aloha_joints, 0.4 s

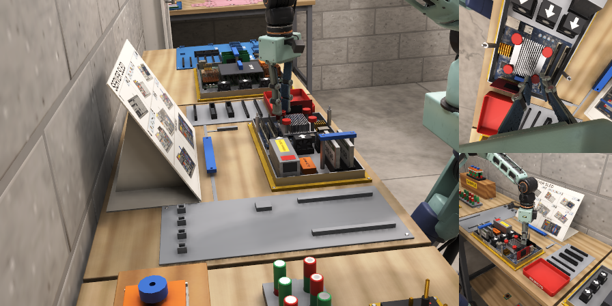R joints -14 53 -72 109 57 65 152, 400 -277 76, 0 1 -100, 80 60 1, 20. Torso joints 369. Base. Camera 637 1000 511, -7 -92 -40, -99 10 -6
[-0.236, 0.920, -1.255, 1.898, 0.994, 1.136, 2.647, 0.14, 0.369, 0.000, 0.000, 0.000]

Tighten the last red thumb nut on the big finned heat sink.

[-0.227, 0.899, -1.233, 1.896, 0.970, 1.119, 2.541, 0.26, 0.369, 0.000, 0.000, 0.000]
